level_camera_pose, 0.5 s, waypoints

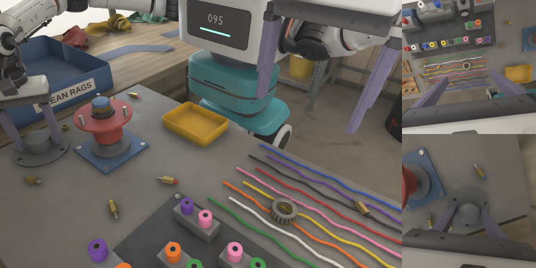R -406 448 527, 0 100 0, -93 0 -38, 73. L 157 208 337, 0 100 0, -77 0 63, 128. Base. Camera 1326, 1 62 79, 100 -2 0
R398612382500600500407500462073 L539552334500600500423500563128 B500500500

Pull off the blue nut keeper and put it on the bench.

R403590382500600500404500472073
